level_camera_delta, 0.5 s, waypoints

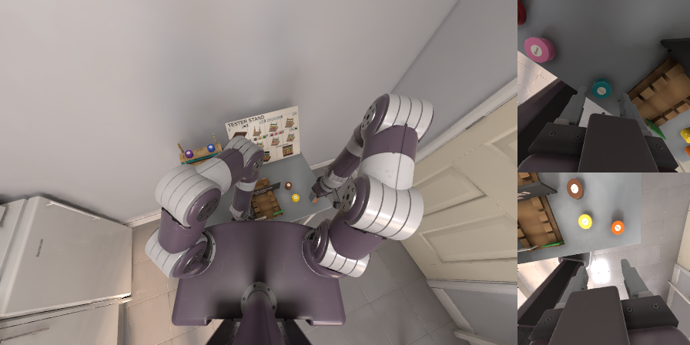R 270 728 294, 0 100 0, 94 0 34, 62. L -71 852 209, 0 100 -1, 65 1 76, 62. Base. Head 0 60. Camera 918, 0 87 50, 100 0 0

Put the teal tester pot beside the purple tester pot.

R500500500500500500500 L501539495500499500500 B500500500
